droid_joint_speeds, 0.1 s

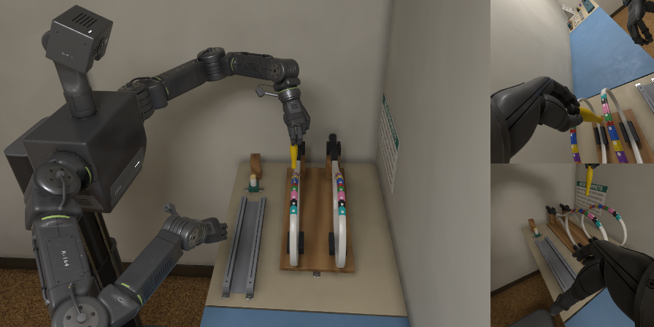R joints 52 55 -78 133 -112 43 -135, 316 -21 288, -44 41 -80, 74 67 -6, 81, tips 13 -10 103, 18 89 104, 3 90 105, -11 90 102, -24 88 86. L joints 95 63 -87 97 110 -64 -32, 530 241 436, 4 2 -100, -45 89 0, 10, tips 12 -27 104, 19 -50 105, 5 -49 105, -9 -36 47, -18 -35 43. Torso joints 888. Base. Camera 683 -836 1097, -23 80 -56, 97 22 -8

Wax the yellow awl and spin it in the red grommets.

[-0.01, 0.00, 0.00, 0.04, -0.06, 0.01, 0.05, 0.00, 0.000, 0.000, 0.000, 0.000, 0.000, 0.000, 0.000, 0.000, 0.000, 0.000, 0.000, 0.000, 0.000, 0.000, 0.000, 0.15, 0.43, -0.19, 0.82, -0.74, 0.86, 1.78, 1.00, 0.000, 0.000, 0.000, 0.000, 0.000, 0.000, 0.000, 0.000, 0.000, 0.000, 0.000, 0.000, 0.000, 0.000, 0.000, 0.000, 0.000, 0.000, 0.00]
